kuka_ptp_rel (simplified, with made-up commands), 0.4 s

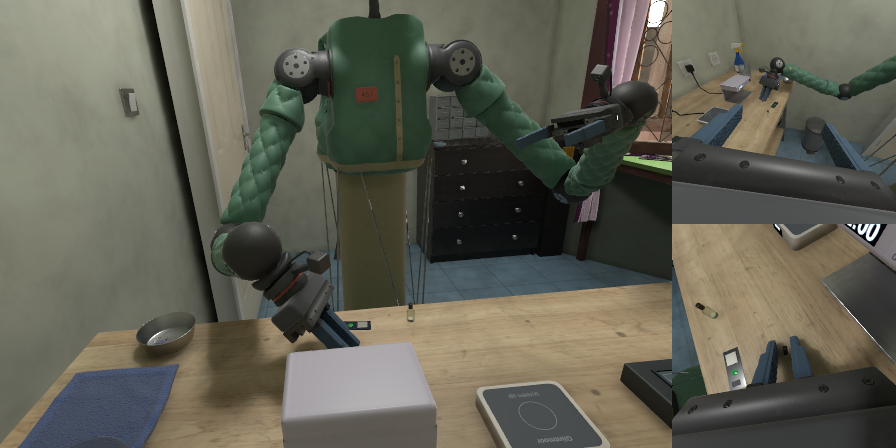R joints 27 25 -18 96 -116 84 -45, 826 -176 868, 22 64 -74, 94 -33 0, 18. L joints 10 43 2 128 -75 66 -49, 602 235 1123, 24 -94 -25, -97 -19 -17, 110. Torso joints 733. Camera 1289 -199 1241, -94 3 -35, 6 100 -6

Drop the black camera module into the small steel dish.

R: PTP_REL {A1 -0.23, A2 -0.04, A3 0.10, A4 -0.07, A5 0.14, A6 -0.43, A7 -0.35}
R: GRIP(7.3)
